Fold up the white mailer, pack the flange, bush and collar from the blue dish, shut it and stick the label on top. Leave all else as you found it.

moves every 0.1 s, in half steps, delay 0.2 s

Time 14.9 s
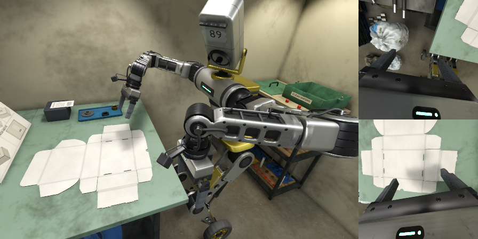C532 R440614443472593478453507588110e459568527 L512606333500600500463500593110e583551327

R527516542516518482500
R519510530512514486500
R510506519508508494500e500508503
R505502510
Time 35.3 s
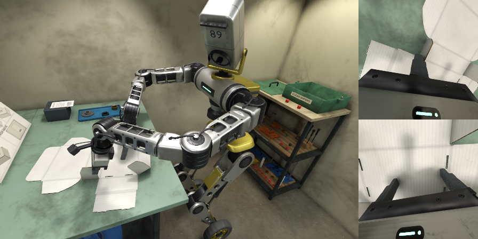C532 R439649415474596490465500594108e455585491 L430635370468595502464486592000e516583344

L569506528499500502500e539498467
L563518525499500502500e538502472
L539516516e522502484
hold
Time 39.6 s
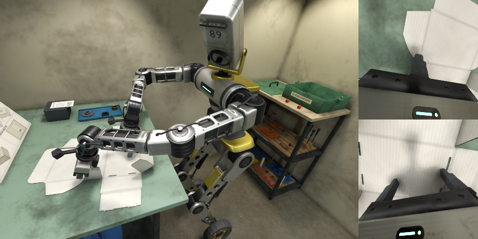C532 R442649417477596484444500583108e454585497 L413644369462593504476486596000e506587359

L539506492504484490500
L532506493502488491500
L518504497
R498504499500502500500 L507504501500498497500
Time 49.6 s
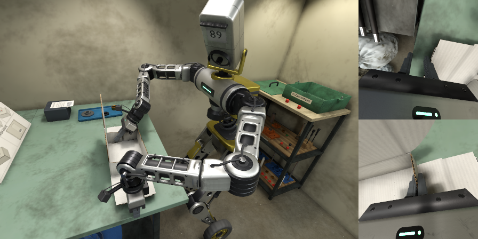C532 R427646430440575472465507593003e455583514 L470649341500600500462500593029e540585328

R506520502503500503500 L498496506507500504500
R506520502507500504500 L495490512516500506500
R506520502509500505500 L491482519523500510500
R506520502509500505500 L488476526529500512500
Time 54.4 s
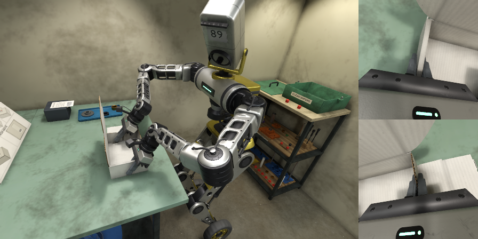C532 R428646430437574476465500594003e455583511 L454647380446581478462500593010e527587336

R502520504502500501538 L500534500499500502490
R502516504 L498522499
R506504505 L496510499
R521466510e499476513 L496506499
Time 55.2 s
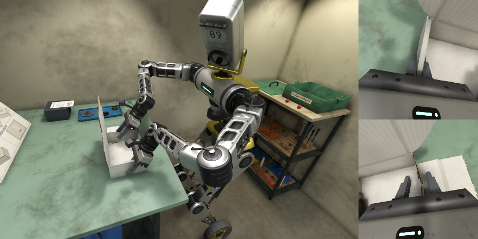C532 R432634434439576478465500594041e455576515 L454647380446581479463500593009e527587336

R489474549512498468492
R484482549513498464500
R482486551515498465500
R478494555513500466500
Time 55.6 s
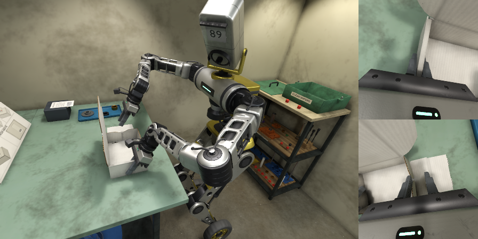C532 R431627444458589484463500593033e458570524 L454647380446582479463500593009e527587336

R473504561512500465500
R466520573513500466500e509500521
R460534582513500469497
R456540584512500471500
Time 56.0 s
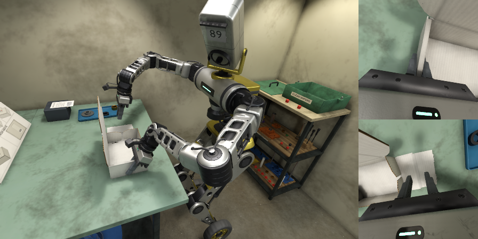C532 R426627457482598492463500593033e460569529 L454647380446582479463500593009e527587336

R460540579511500472500
R475526550
R490512518504500495500
L500506497
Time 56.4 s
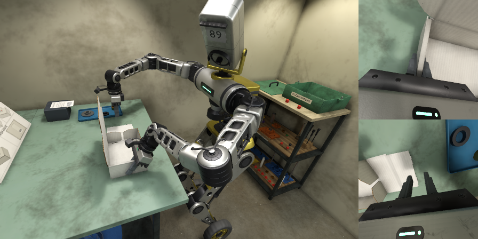C532 R418635473500600499463501593030e460572531 L454647380446582479463500593009e527587336

hold
R500500500
hold
hold
hold
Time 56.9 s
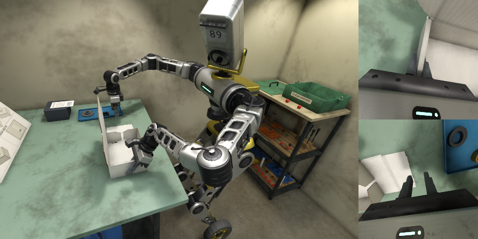C532 R418635473500600500463500593030e460572530 L454647380446581478463500593009e527587336

R499524502 L500506497503500503500
R499550504 L500506497506500505500
R499562507 L500506497508500507500
R498556506 L500506497508500507500
R500542500e498510496 L500506497506500505500
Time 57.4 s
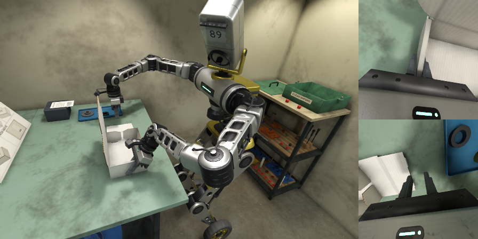C532 R418642473500600500463500593030e460576530 L454647380445581481463496593009e529588335

R504526493
R505510488
R505504488
R502500491
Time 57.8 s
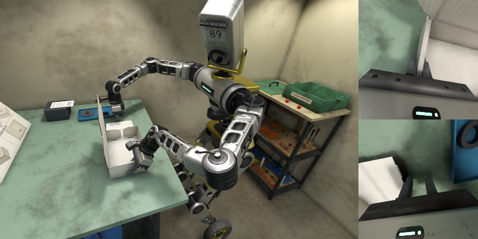C532 R418649473500600500463500593030e460578529 L454647380444581484463492593009e530588334

R502500494498500499500 L500506497499498502500
R502496494493500496500 L498506499494498500500
R504490490484500494500 L498506499490500499500
R506482481475500492500 L498506499489500498500
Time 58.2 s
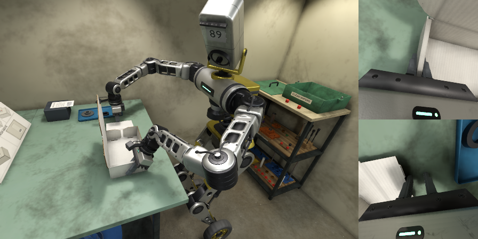C532 R419649472500600499463501593029e460578529 L454647380444581484463493593009e529588334

R509474474472500489500 L500506500490500499500
R515464465471500488500 L499506502493500499500
R518458458469500487500
R520454449469500487500
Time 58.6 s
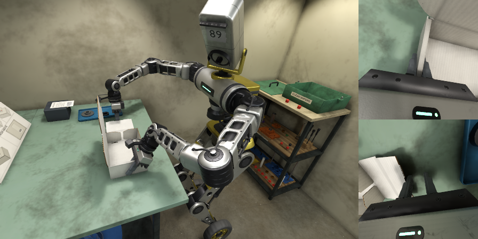C532 R420645468507598482464519591029e461579533 L454647380446581478463500593009e527587336

R522454445471500488500
R520452449475500492500 L500506500
R518452458482500493521e498488499
R521456452
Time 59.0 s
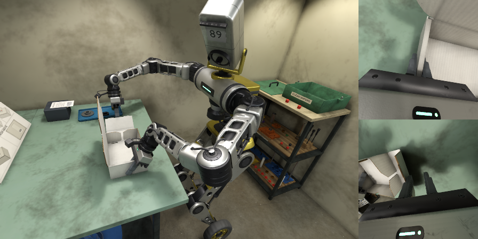C532 R424635457515591461467541585029e462579534 L454647380447582478463501593009e527587336

R521466442498500499540
R524480436500500500526
R525494437
R524508439499502504500
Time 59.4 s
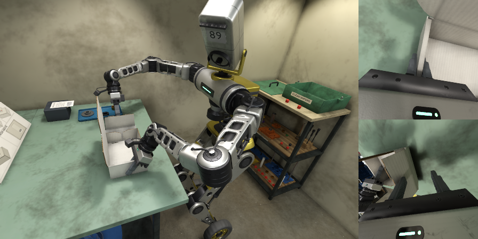C532 R429626446517589457468547582076e459576529 L454647380446581478463500593009e527588336

R523520440501504508500
R518532452500508516500
R513538466496510523500e498498496
R510540479498510527500
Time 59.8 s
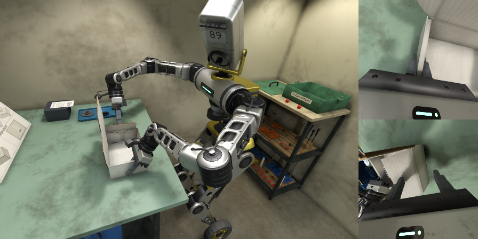C532 R434629434512589457467545583075e457577523 L454647380446581478463501593009e527588336

R506540487502510528487
R505536488510508528500
R502532491520508528483
R501530498522506530500
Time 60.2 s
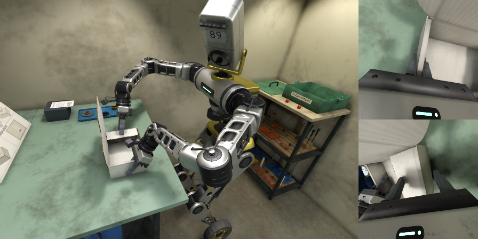C532 R436637429491590457466538586063e457576522 L454647380447582478463501593009e527588336

R499534504519506530490
R496536510519504530485
R496532510516502530483
R495522512513502527500
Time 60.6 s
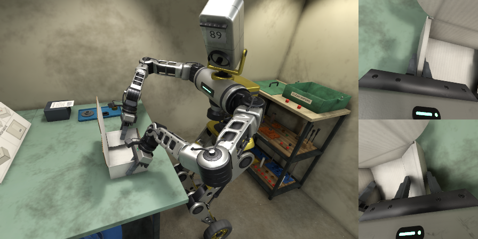C532 R435642430468590471464516592036e455575514 L454647380447582478463501593009e527588336

R498512509510500522474
R494508513508502512500
R494504516
R494500516
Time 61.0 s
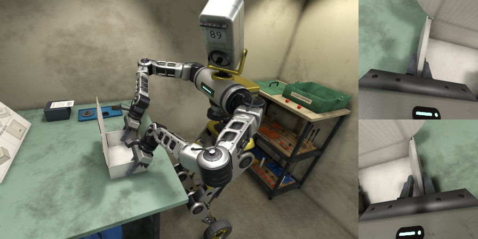C532 R435644431451584478462502593025e455575511 L454647380447582478462501593009e527588336

R492496512 L500506497
R493494508
R495496506 L501506496497498503500
R496498505
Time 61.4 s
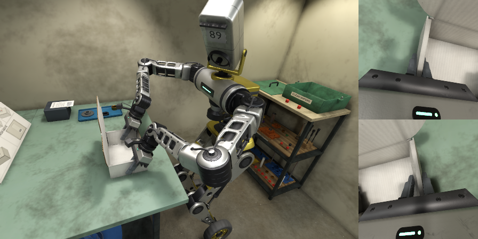C532 R435643432451584478463502593019e455575513 L454647381446582479463500593009e526588336

hold
hold
hold
R500514500499500504497
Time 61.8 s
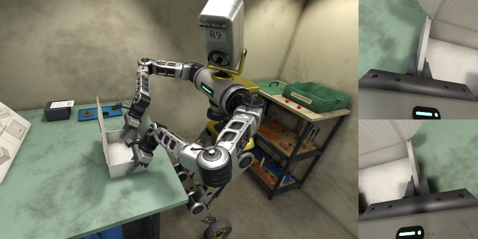C532 R434643433450585480463500593009e455575513 L454647380446581478463500593009e527588336

R501528498496500510500e498514496
R502538501496500507500e500518494 Le499498502
R504548501499500504500
R503548503500502500505
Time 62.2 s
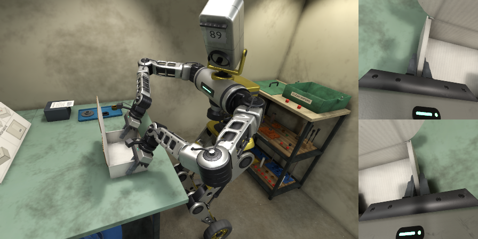C532 R433644433446581478463500593010e455576512 L454647380447582478462500593009e526587336

R503546503
R503538503500502497505
hold
hold
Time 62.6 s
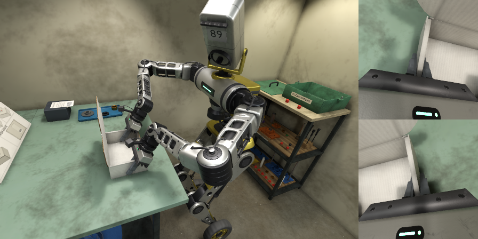C532 R434647433446581478463500593010e455577512 L454647380447582478462500593009e526587336

R502532501500500503500
hold
hold
R502516501499500502490 L497504497
R500502500499500502531 L496502499497500503531
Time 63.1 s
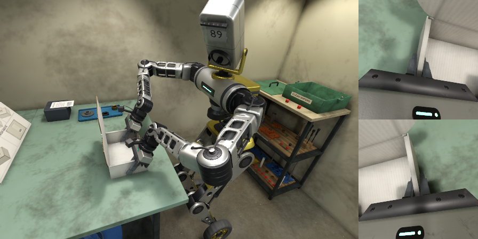C532 R434647433446582478463500593010e455577512 L454647380447582478462500593009e526587336

R500496500 L497498497
R500486500 L498492499
R506452502e502472507 L507458501e502498501
R510416506e505450512 L516420506502502501500e509458489
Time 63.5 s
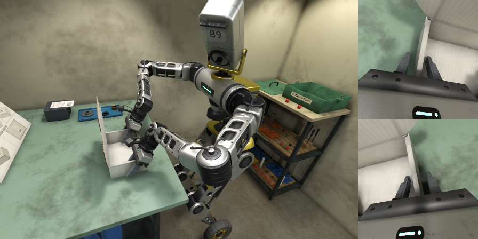C532 R434646433446582478463500593041e455577512 L454646380446581477462501593040e526587336

R506402518500502503500e508448531 L521402503503504500500
R494412534500504500504e514454542 L517408496506508500500
R474446560500506500500e521470561 L506440484513516498503
R457478580500508500505 L496470470520524499504
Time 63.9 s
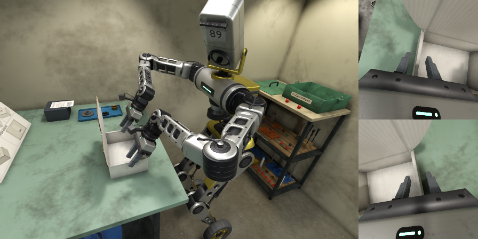C532 R435627437445581479464500593042e457567518 L458628381445581481465499594040e530577333

R450498591501510498500 L489484464521528500500
R444500592501510498500 L489488464521530500500
R438504587501510498500 L489490464521528500500
R433508580500508500500 L490490462521528500504
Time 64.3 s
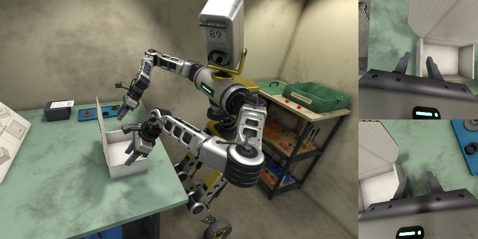C532 R425624455445581482470500595047e463567535 L456623374445583504484485598044e543576326

R426514571500506500500e524504537 L490490462521528500500
R421516564500504500503 L490490462521528500500
R418516558500504500500 L489490464521528500500
R420518558500504500500 L490492465520530499504
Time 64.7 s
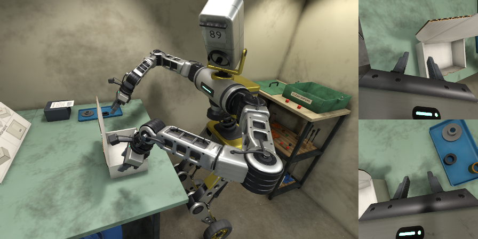C532 R409627471444582485474500597048e468569544 L454620366448581528504469595048e550578324

R420518558500504500500 L490492465520530499500
R418518558 L490490465521528500500
R418518558500504500500 L488490465521528500500
R418518558e486502480 L489490467520528501504
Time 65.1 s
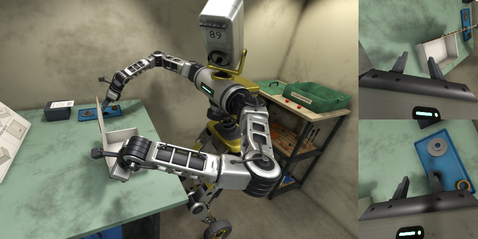C532 R392631483444582486477501597050e469571544 L452618358457575551522455586052e547581325

R419518557502504501500e483504474 L490490465520528501500e446504519
R424514554 L492492467518526500500
R454512534500502500500 L493492481513518501500
R484506512
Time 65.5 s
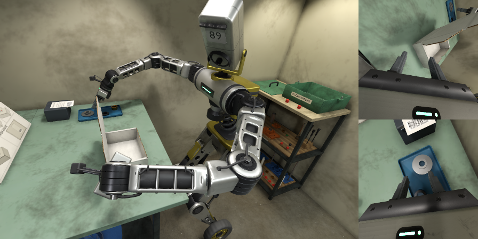C532 R375634496444582488479500598050e465573539 L450615351469565569539443572056e537583329

hold
R501498498
hold
hold
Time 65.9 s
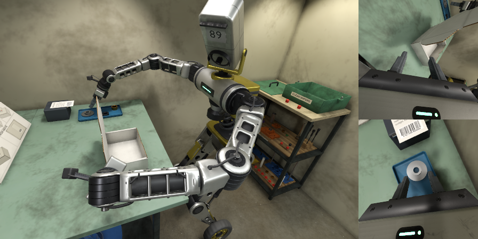C532 R373635497444582488480500598050e465574539 L450615350472564571541441569056e535583331

L501500498
L503498500
hold
hold
hold
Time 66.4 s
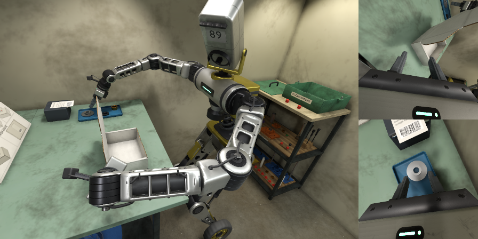C532 R373635497444582488480500598050e465574539 L450615350471564571541441569056e535583330

R487516494502500489500
R474530488506500478500
R472538484506500478500
R476538488503500484500
R482536493
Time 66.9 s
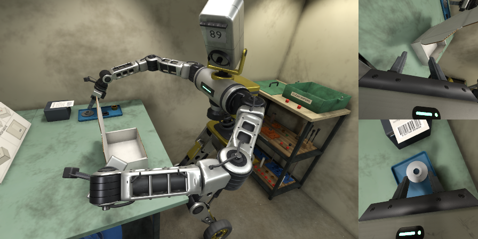C532 R369639495452587490480500598050e459576528 L450615350471564571541441569056e535583330

R485534495500500497500
R490520499
R496506499
hold
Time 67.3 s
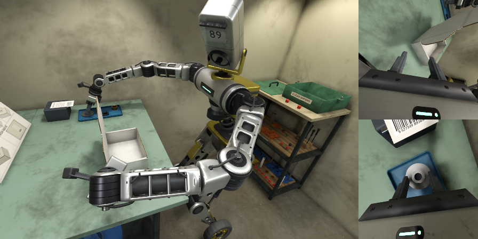C532 R365646494457590491480501598050e456582519 L450615350472564571541441569056e535583330

R500500500502500501460
R500500500502500501460
R500500500500500500460
R500500500500500500490
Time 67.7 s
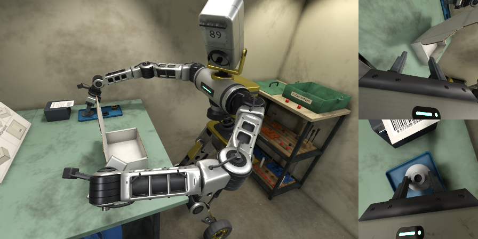C532 R365647494457590491480500598036e456582519 L450615350472564571541441569056e535583330

R500496500500500500490
R500478500500500500490
R500452500
R510426498
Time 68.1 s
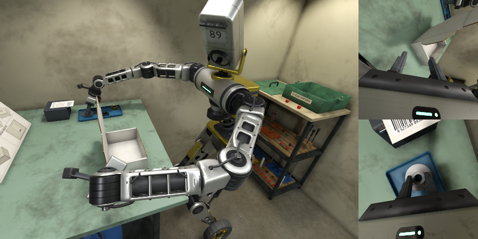C532 R365646494457590491480500598031e456581519 L450615350472564571541441569056e535583330

R517418496e508454531
R513444498e507462519
R504480498e503484505
hold
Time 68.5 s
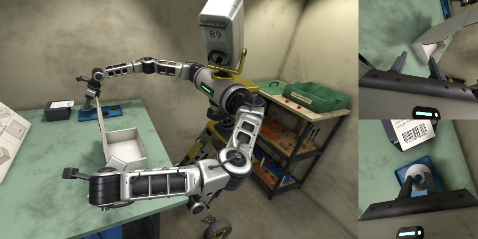C532 R367631493457590491480500598031e458573524 L450615350472564571541441569056e535583330

hold
R538492477500496500500
R573488455500492500500
R591484447500492500500
